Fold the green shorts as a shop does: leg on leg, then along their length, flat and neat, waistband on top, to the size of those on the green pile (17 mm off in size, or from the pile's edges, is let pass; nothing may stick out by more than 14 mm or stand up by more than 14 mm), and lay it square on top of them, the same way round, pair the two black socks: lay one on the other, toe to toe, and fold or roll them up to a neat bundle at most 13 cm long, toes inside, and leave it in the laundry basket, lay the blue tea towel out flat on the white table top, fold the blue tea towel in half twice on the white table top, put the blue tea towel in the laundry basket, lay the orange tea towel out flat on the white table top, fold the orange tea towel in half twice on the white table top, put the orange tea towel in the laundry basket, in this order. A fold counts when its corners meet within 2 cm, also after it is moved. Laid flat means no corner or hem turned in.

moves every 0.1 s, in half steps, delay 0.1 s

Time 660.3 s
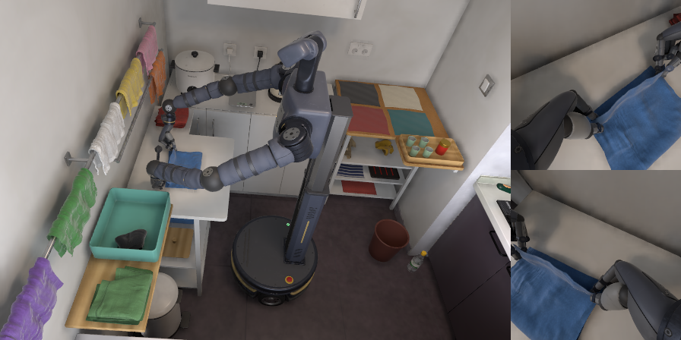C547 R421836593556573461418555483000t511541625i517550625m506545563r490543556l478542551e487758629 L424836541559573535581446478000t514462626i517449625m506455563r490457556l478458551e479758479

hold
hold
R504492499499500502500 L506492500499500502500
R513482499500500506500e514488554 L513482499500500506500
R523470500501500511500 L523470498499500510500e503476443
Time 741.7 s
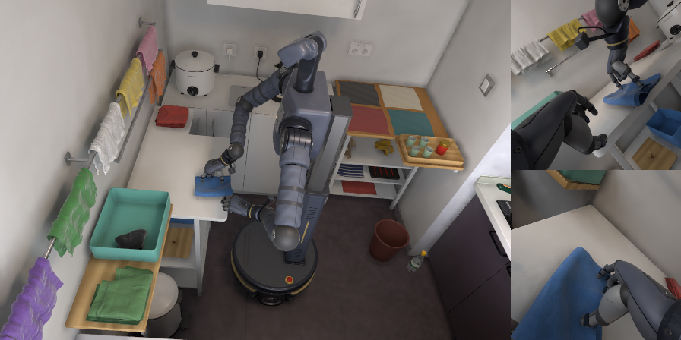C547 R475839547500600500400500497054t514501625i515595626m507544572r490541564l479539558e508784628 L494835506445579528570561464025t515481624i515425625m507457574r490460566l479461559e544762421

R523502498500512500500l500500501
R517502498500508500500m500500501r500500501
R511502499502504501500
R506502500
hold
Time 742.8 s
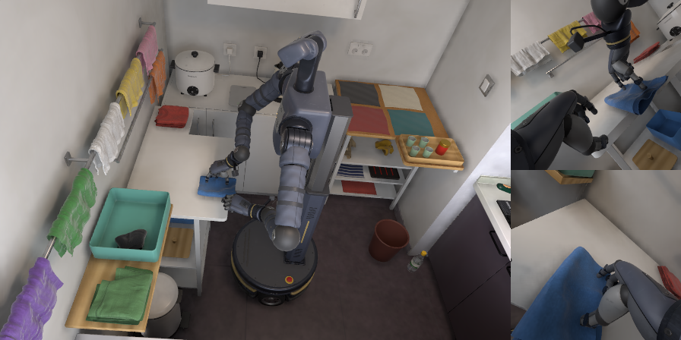C547 R480839546499600500400499506055t514500625i515596626m507544573r490541565l478539559e511787625 L495835508444578529569563465030t515484624i515422625m507457574r490460566l479461559e544763422

L532508548506500510500
L533510553506500510500
L531510554506500514500
L528510556508500515500
L525512559508500515500
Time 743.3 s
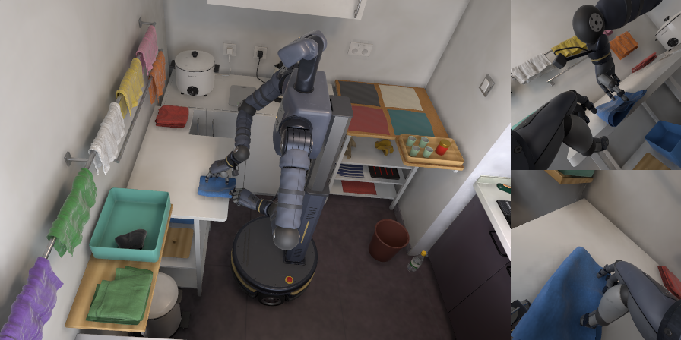C547 R480839546499600500400499507055t515500625i515596626m507544573r490541565l478539559e512787625 L503837521436570532562571468032t515486624i515421625m507457574r490460566l479461559e547775431

L525514561508500517500
L523516558508500517500
L518516555510500517500
L510518548510500517500
L501518540509500519500
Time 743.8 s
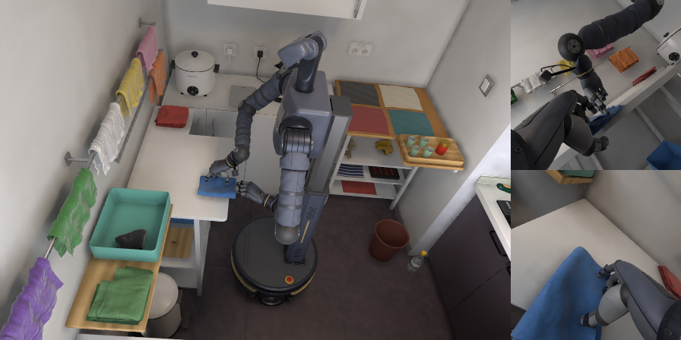C547 R480839546499600500400499507055t515500625i515596626m507544573r490541565l478539559e512787625 L508840535428558537552581474032t515486624i515421625m507457574r490460566l479461559e550789445

L496516530508500517500
L492512521507500512500
R500502500 L493508509
L498504501501500502500
L500500500
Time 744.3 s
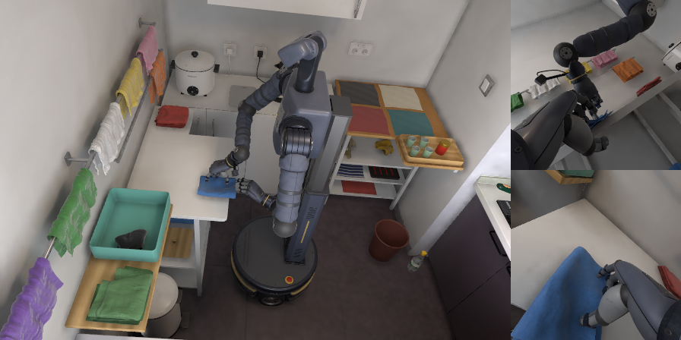C547 R480839546499600500400499507055t515500625i515596626m507544573r490541565l478539559e512787625 L508843544420544541539590480032t515486624i515421625m507457574r490460566l479461559e550795456

hold
hold
hold
R502502501 L492502500
R504502501 L485502500
R506502500 L483502502
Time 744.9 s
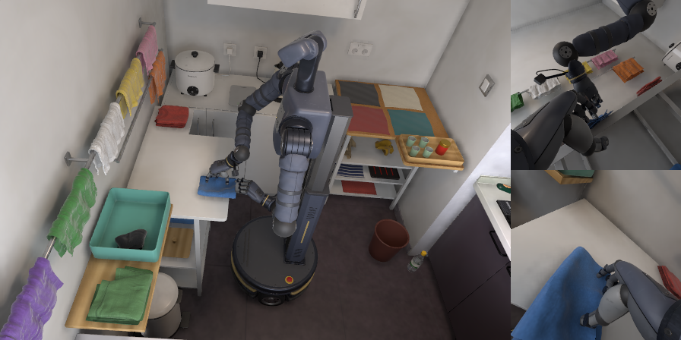C547 R480839546499600500400499507055t514500625i515596626m507544573r490541565l478539559e512787625 L506844544420543541539590480032t515486624i515421625m507457574r490460566l479461559e550795457

R506502502 L483502502
R506502500 L483502502501500502500
L483502502
R504502501 L489500501
hold
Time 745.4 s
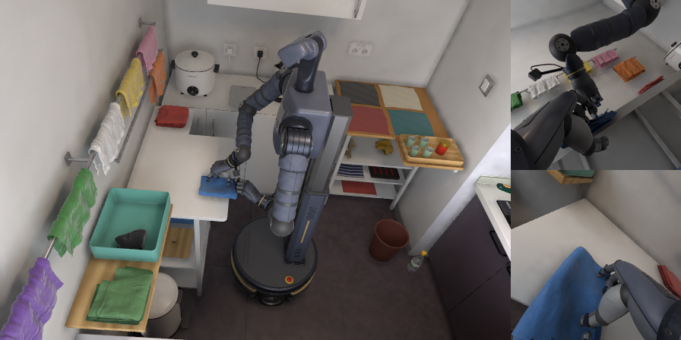C547 R481839546499600500400499507055t515500625i515596626m507544573r490541565l478539559e512787625 L502844544419542541538591481032t515486624i515421625m507457574r490460566l479461559e547796458

hold
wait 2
R499488502t501501500i500498501
R497472503t500508500i500491501m500500499r500500499l501500499
R493460509499498502500t500516500i500483501m500500497r500500497l501500497e484486512
R489456516499492504500t501521500i501479500 L498500499
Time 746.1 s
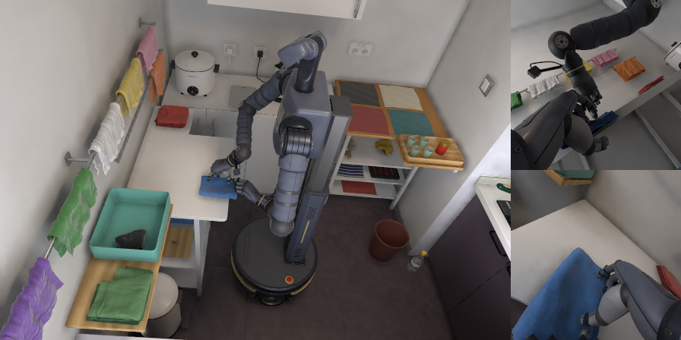C547 R481837546499600500400499507051t515502625i515593626m507544573r490541565l479539559e512787626 L502844544419542541538591481032t515486624i515421625m507457574r490460566l479461559e547796458

R484460529500488506500t500497499i500505499m500500502r500500502l500500502 L496500501
R487476525500492506500t500499499i500504498
R494492513499496502500t499501499i499496499r500500503
Rt500510499i500491499
Rt500505500i500494500
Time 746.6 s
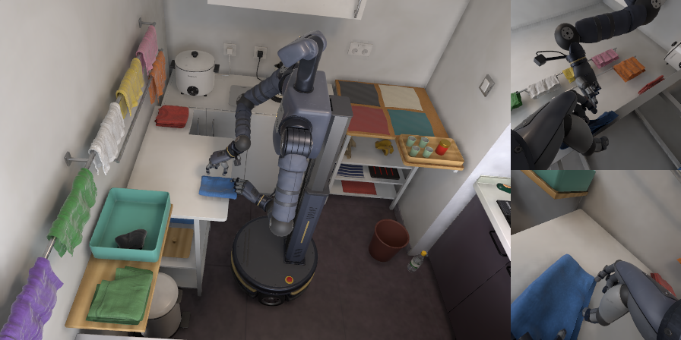C547 R478829551496600500400496500034t515513624i515582625m507544574r490541566l479539559e509783632 L501844544419542541538591481032t515486624i515421625m507457574r490460566l479461559e547796458

Rt500504500i500495500
Ri500496500 Lt500497500i500501500
Rt500499500i500499500 Lt500494500i500505500
Rt500503500i500496500 L498498499
Rt501511498i501488498m500500498r500500498l500500498 L496496499499500498500t500496500i500505500
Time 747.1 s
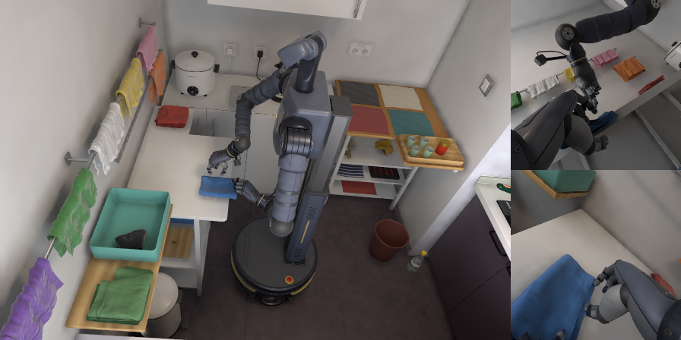C547 R478829551496600500400496500023t515520624i515573625m507544574r490540566l479539560e509783633 L501844544419542541538591481029t515483624i515422625m507457574r490460566l479461559e547796458

Rt500501500i500499500m499500500r499500500l501500500 L496496499t500497500i500504500
Rr500500501l500500501 L498498499t500497500i500504500
Rr500500501l500500501 L498498499t500497500i500504500
Rm500500501 L498496501499500498500t500496500i500504500
L496496501t500496500i500504500
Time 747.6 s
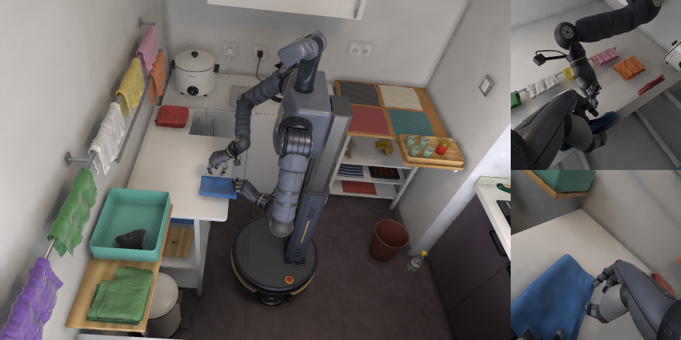C547 R478829551496600500400496500021t515522624i515571625m506544574r490540566l479539560e509783633 L501843544420544541539590480020t515478624i515429625m507457574r490460566l479461559e547795457

Lt500496500i500504500
L496498499t500496500i500504500
L498496499499500498500t500496500i500504500
L498496499t500496500i500505500
L498496499t500496500i500505500
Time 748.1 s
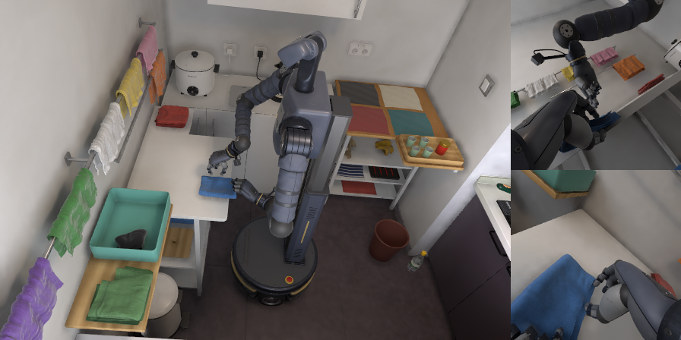C547 R478829551496600500400496500022t515521624i515572625m506544574r490540566l479539560e509783633 L500842544421545540541589480011t515472624i515435625m507457574r490460566l479461559e546795455

L496498501t499496500i500505500
L496498501499500498500t499496500i500505500
L498496501t500496500i501505500
Lt500496500i501505500
Lt500496500i501505500
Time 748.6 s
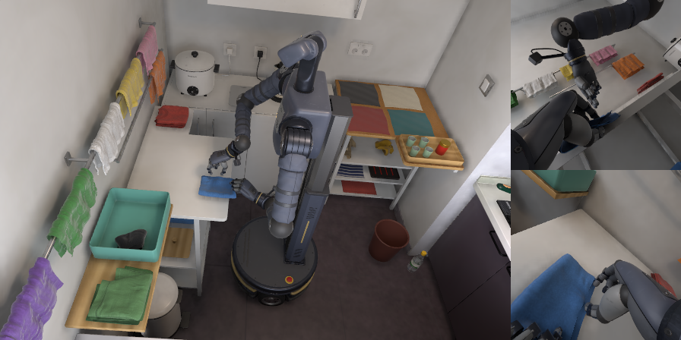C547 R478829551496600500400496500022t515521624i515572625m506544574r490540566l479539560e509783633 L499842544421547540542588479002t515466624i516443626m507457574r490460566l479461559e546794455

Lt500495500i500506500
Lt500495500i501506499
Lt500493500i501508498
Lt500495499i501505499
L498500499t501484495i502515495m500500498r500500498l500500499
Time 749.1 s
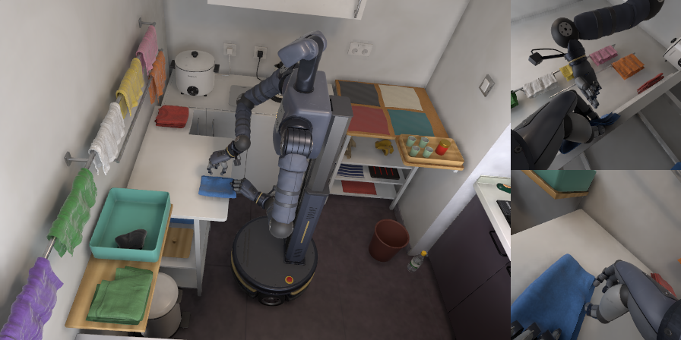C547 R478829551496600500400496500022t515521624i515572625m506544574r490540566l479539560e509783633 L499841544421547540542588479000t515464626i517447626m507457574r490460566l479461559e546794454

Lt502475490i504524490m500500497r500500497l500500497
Lt503470487i506529486m500500497r500500497l501500497
Lm500500497r500500497
Lt503469486i506529485m500500497r500500497l501499498
L498502499m500500497r500500497l500500498
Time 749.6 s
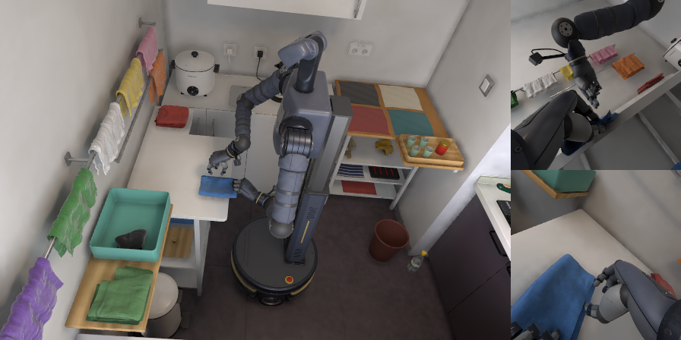C547 R478829551496600500400496500022t515521624i515572625m506544574r490540566l479539560e509783633 L499841544421547540542588479000t516463626i517449626m507457571r490460563l479461556e546794454

Lm500500497r500500497l500500498
Li506529485m500500497l500500498
R503500505499496502500 Lt502475489i505524488m500500499l500500499
R507500512499492502500 Lt501488495i502509495m500500504r500500502l500500502
R513500520499488504500 Lt500502498i500495499m500500506r500499505l500501506
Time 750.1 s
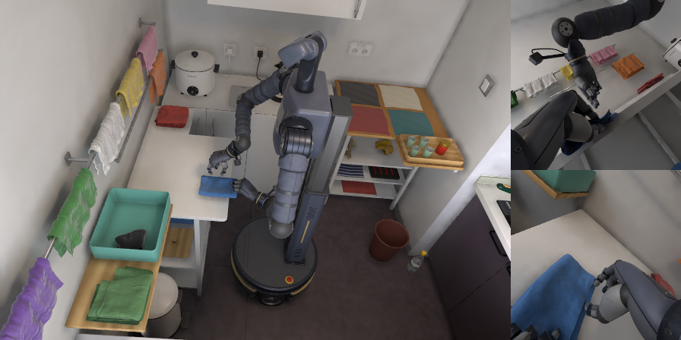C547 R479829551495600499400495499022t515521624i515572625m506544574r490540566l479539560e509783633 L499841544421547540542588479000t516462625i516448626m507457566r490460559l479460553e546794454

R519500528498484508500 Lt499506499i499492499m500500506
R524500532499480510500 Lt499507500i499491500m500500504r500500504
R527500530500478508500 L499500502
R527500528500478508500 Lt500501500i500498500r500500502
R527500524497478510500 Li500501500
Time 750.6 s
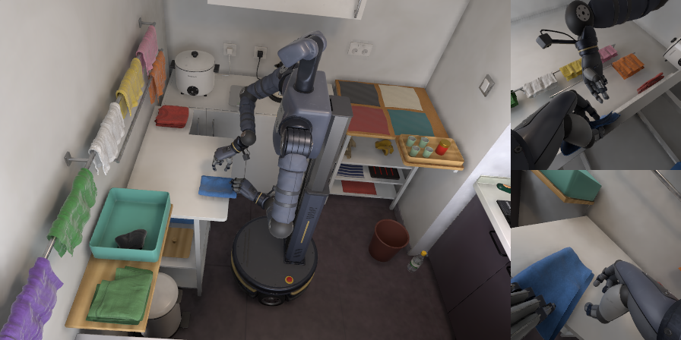C547 R484829558489599498402489484022t515521624i515572625m506544574r490540566l479539560e513779645 L499842544421547540542588479006t515468624i516438625m507457574r490460565l478461559e546794454

R530502519497478510500e517478542 L499500502
R531504515498478508500
R534506513498480508500 L499500502
R538508513495482509500 L498500501
R541512509495482509500
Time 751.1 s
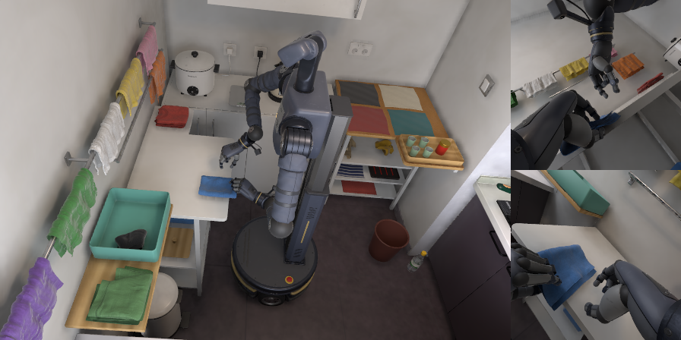C547 R491829563482598493408481465022t515521624i515572625m506544574r490540566l479539560e519774656 L499842544421547540542588479005t515468624i516439625m507457574r490459566l478461559e546794455

R543516510495480509500 L499500502
R542518507495480509500
R540520507494480507500e523490521 L499500502
R534522505494482507500e516490517 L499500504
R526524505495482509500 L499498504
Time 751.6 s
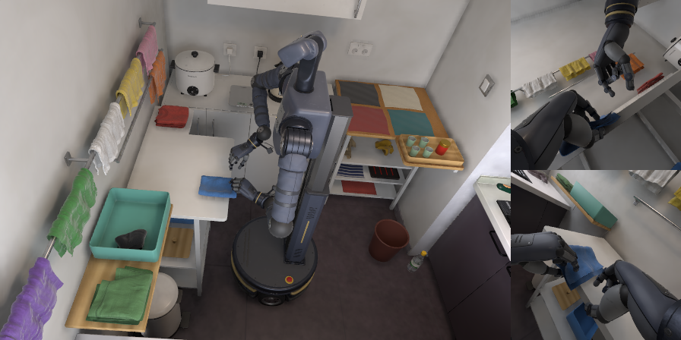C547 R502833565476596485418471450022t515521624i515572625m506544574r490540566l479539560e527772663 L498842545421547540542588479005t515468624i516439625m507457574r490459566l478461559e546794455

R518526503496484507500 L499498504
R508528500497490503500 L501500504
R503530497499496502500 L500500506
R500532492500498500500 L500500508
R500530492 L500500508
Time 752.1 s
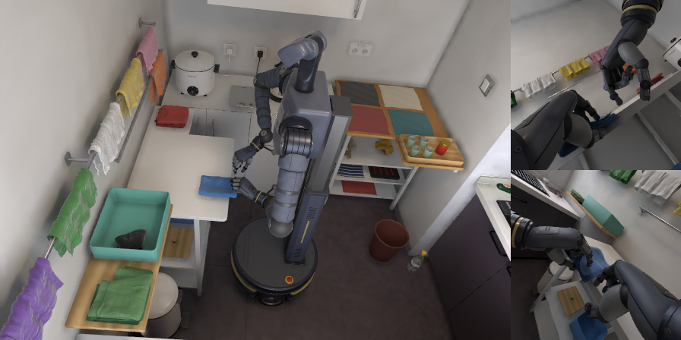C547 R506840565473594479426466442022t515521624i515572625m506544574r490540566l479539560e530772664 L498842546421547540542588479005t515468624i516439625m507457574r490459566l478461559e546795456

R500522494 L500500506
R499514498
hold
hold
R499500496
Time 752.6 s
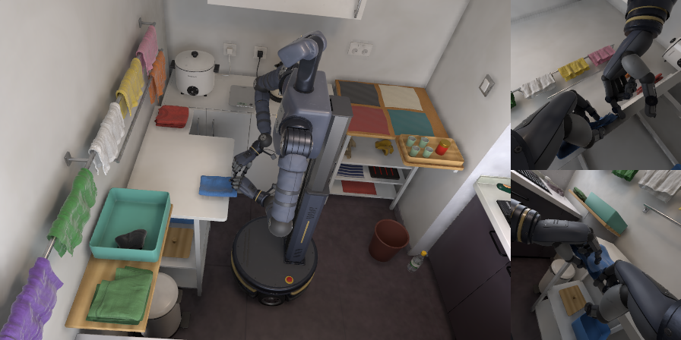C547 R506846564473594479426466442022t515521624i515572625m506544574r490540566l479539560e530775662 L498842547421547540542588479005t515468624i516439625m507457574r490459566l478461559e546795457

R498500493
R498500493
R498500491
R498500491
R500500492
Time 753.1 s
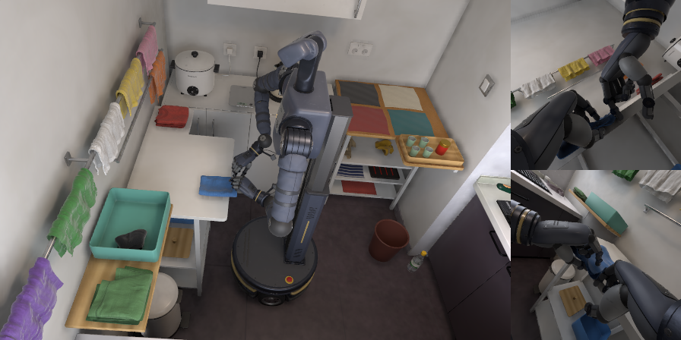C547 R506846563473594479426466442022t515521624i515572625m506544574r490540566l479539560e530776661 L498842547421547540542588479005t515468624i516439625m507457574r490459566l478461559e546795457

hold
R501500498
R501500498 Lt500496499i500504499m500500499r500500499
Re493500496 Lt501491498i501509498m500500497r500500497l501500497
Li501509497
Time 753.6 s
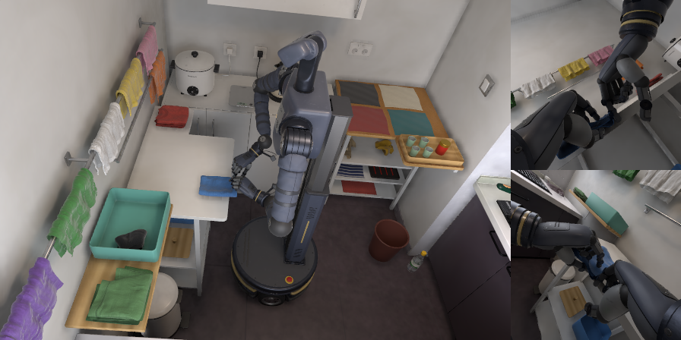C547 R506846561473594479426466442022t515521624i515572625m506544574r490540566l479539560e529776660 L498842547421547540542588479004t515467624i516439625m507457574r490459566l478461559e546795457

Lm500500497r500500497
Lt500498500i500502500m500500497r500500497l501500497
Lt499500500i500500501m500500497
Lt500501500i500499500m500500497r499500497l500499498
Lt500501500r499499499
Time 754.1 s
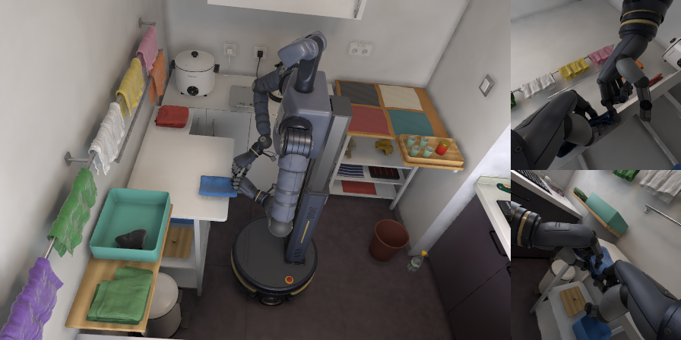C547 R506846561473594479426466442022t515521624i515572625m506544574r490540566l479539560e528776660 L498842547421547540542588479000t515462623i516444624m507457569r491460561l480461555e546795457

Lt500501501i500499501m499500500l500499501
Lm500500502r500499502l500500502
Lm500500503r500500502l500500502
Lr500500502l500501502
Lt500499500i500501500m500500502r500501502
L499498502t500501500i500499500l500500501
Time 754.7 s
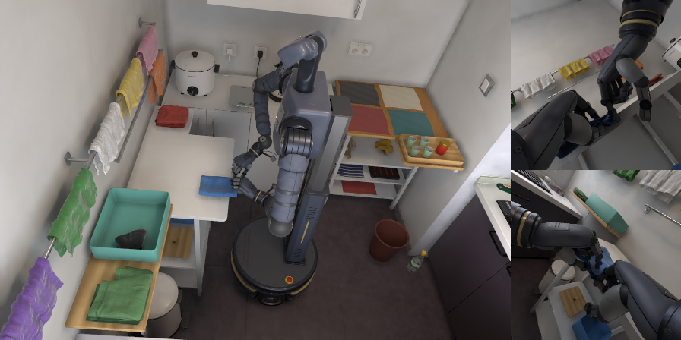C547 R506846561473594479426466442022t515521624i515572625m506544574r490540566l479539560e528776660 L498842547421547540542588479000t515464624i516443625m507457570r490459562l478461556e546795457

R499500502499500502500 L499494504t500505500i499495500m500500502r500500502l501500502
L498494506t500509500i499490500m500500502r500500502l500500502
L498496506t500509500i499490500m500500502r500500502
L500498508m500500502l500500501
L500498508t500503500r500500501
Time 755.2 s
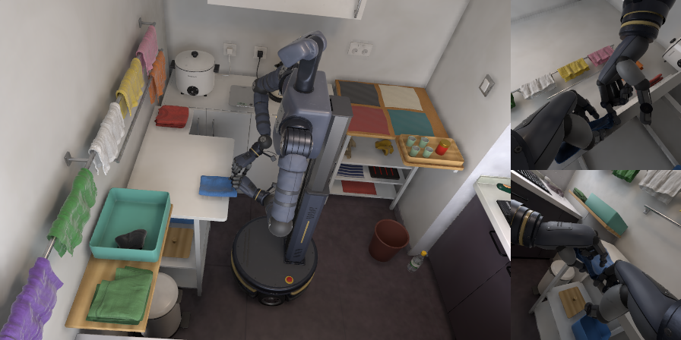C547 R506846562473594479426465442022t515521624i515572625m506544574r490540566l479539560e529776660 L498841549421547540542588479013t515473624i515434625m507457573r490460565l478461559e546795457

R499500498 L500498508
L501498511
L502500509
hold
L500500500
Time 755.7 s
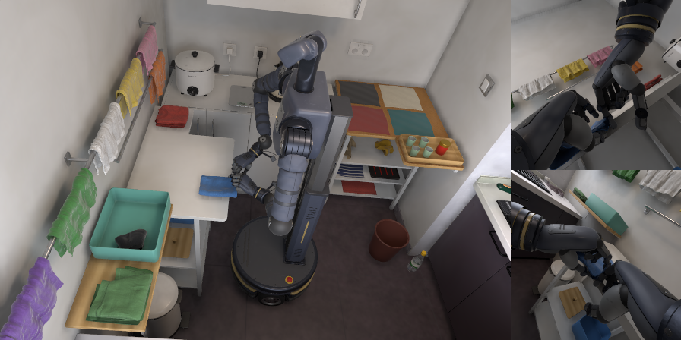C547 R505846561473594479426465442022t515521624i515572625m506544574r490540566l479539560e529776660 L498841551421547540542588479015t515474624i515432625m507457574r490460566l478461559e546796459

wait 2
Lt500495500i500505500
L501502498
L503502497t500495500i500505500
L503502497t500496500i500505500
L502502499t500497500i501505500
L502502499t500496500i501505500
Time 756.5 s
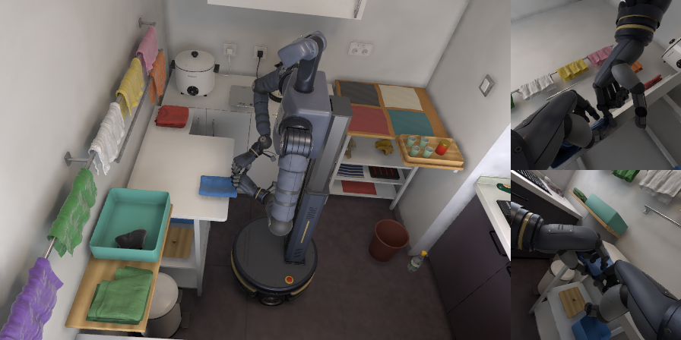C547 R505846561473594479426465442022t515521624i515572625m506544574r490540566l479539560e529776660 L498841550421547540542588479007t515469624i515438626m507457574r490460566l478461559e546796459

L502502499t500496500i501505500
L503502497t500496500i500505500
L503502497500502500500t500496500i500505500
L503502497t500496500i501506499
L501502498t500495500i501507499
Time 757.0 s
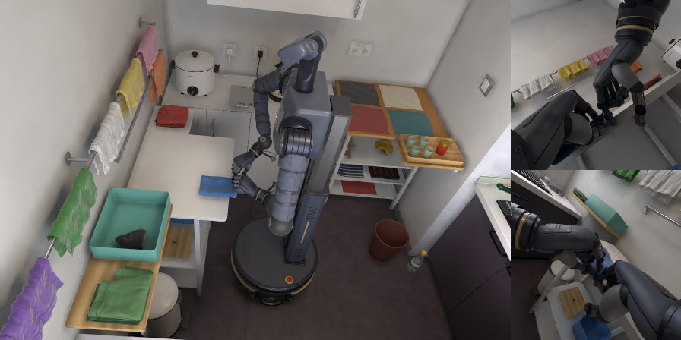C547 R505846561473594479426465442022t515521624i515572625m506544574r490540566l479539560e529776660 L499841550421547540542588479000t515464624i516444626m507457574r490460566l478461559e546796458

Lt500494499i501507498
Lt499493499i500503499
Lt500494499i501505499
Lt501487496i503515495m500500498r500500499l501500499
Lt502478491i504525490m500500497r500500497l501500497
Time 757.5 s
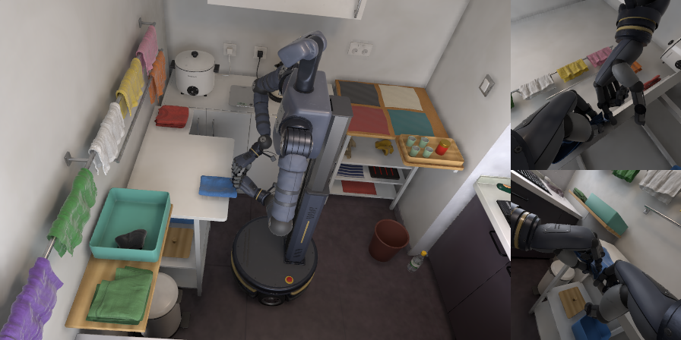C547 R505846561473594479426465442022t515521624i515572625m506544574r490540566l479539560e529776660 L499842550422547541542588479000t515461625i516443627m507457574r490460566l478461559e546796458

Lt503472487i506531485m500500497
Lm500500497r500500497l501500497
Lm500500497r500500497l501500498
Lm500500497l500500498
Lm500500497r500500497l500500498
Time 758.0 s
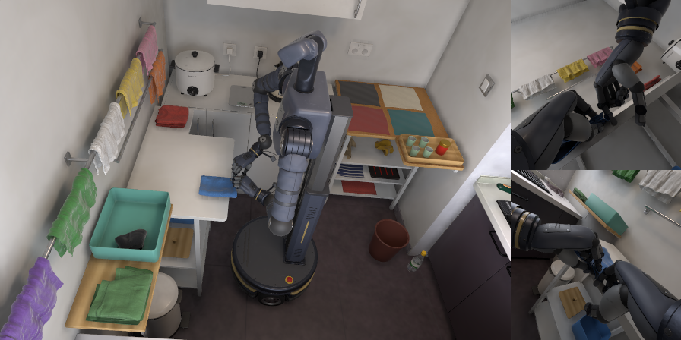C547 R505846561473594479426465442022t515521624i515572625m506544574r490540566l479539560e529776660 L499841550421547541541588479000t515460625i516444627m507456569r490460561l479461555e546796458

Lm500500497l500500498
R501500504 Lm500500497r500499497l500499498
R503498513 Lm500500497l500499498
R504496522 Lr500499498
R507496529501502498500 Lm500499498l500499499
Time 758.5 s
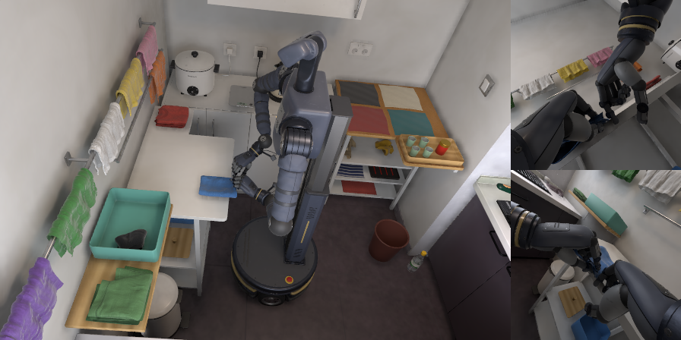C547 R506845563472594479426465442022t515521624i515572625m506544574r490540566l479539560e529776661 L499841550421547541541588479000t515460625i516444627m507456565r490459558l479460552e546796458

R506494531 Lr499499499
R504488530 Lm500499499l500499499
R505480528 Lr500499499
R505476526e505470526 Lr500499499
R504472524
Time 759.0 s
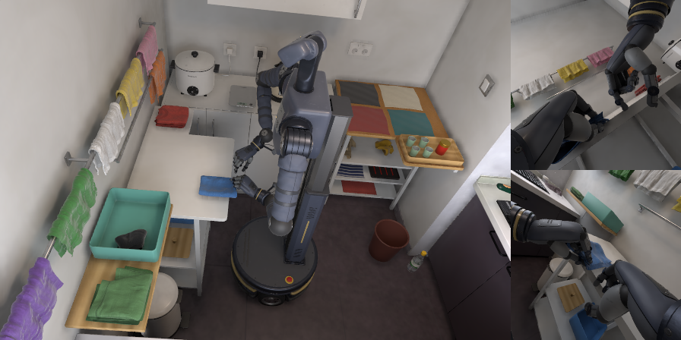C547 R507842571473594479425466443022t515521624i515572625m506544574r490540566l479539560e533770667 L499841550421547541541589479000t515460625i516444627m507455563r490458556l478458551e546796458

R502470523
R502474517 Lr500499500
R501478511
R498486506
hold
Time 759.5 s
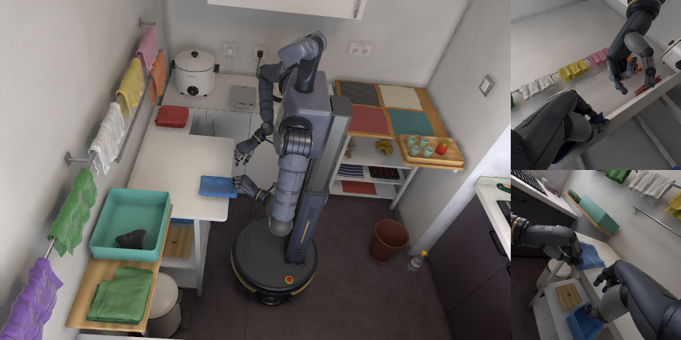C547 R508835576473594479425466443022t515521624i515572625m506544574r490540566l479539560e535764673 L499841550421547541541589479000t515460625i516444627m507455563r490457556l478458551e546796458

hold
hold
L496492499499498498500
L490480499498498493500
L484466500498500491500
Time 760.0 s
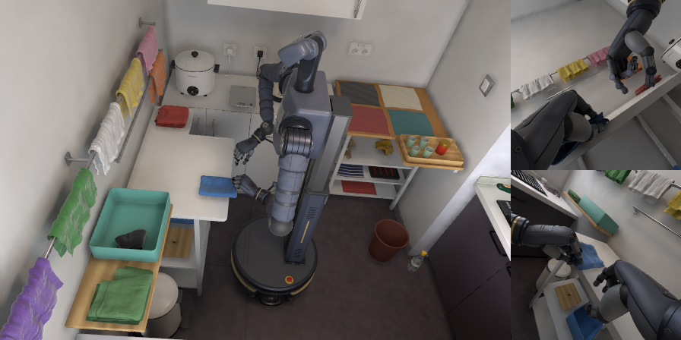C547 R507835576473594479425466443022t515521624i515572625m506544574r490540566l479539560e535763673 L499840550422548540543588478000t515460625i516445627m507455563r490457556l478458551e546796458

R500498500499498502500 L475456499500500492500t502476490i505527488
R498496506496496505500 L471454498501500490500t502480492i504523491
R495494511493496509500 L468452497499500489500i504524490
R491488516493496509500 L466452497498500491500t502479491
R488484520493496509500 L462454496500500492500t502477491i504525490
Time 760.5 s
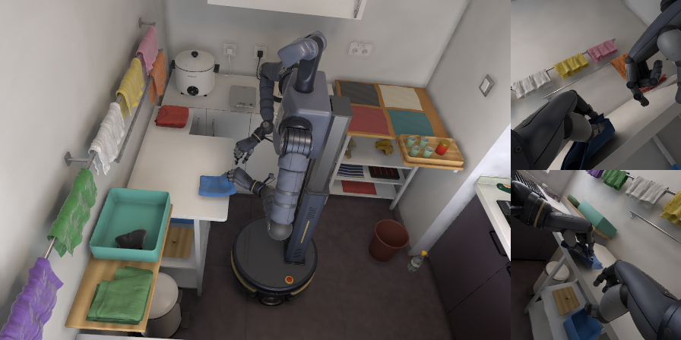C547 R507834577470592476428461442022t515521624i515572625m506544574r490540566l479539560e536762674 L492829549427555539551583478000t516461625i517445627m507455563r490457556l478458551e544792451

R485480525492496508500 L462456496501500490500i503525489
R482476528492496508500 L460454495501500490500t502476490i504525489
R479474532493496509500 L458456493500500492500t502475490i505525489
R477472531493496509500 L457458492500500492500t502475489i505526488
R477474531493496509500 L457458492500500492500t502474489e471484486
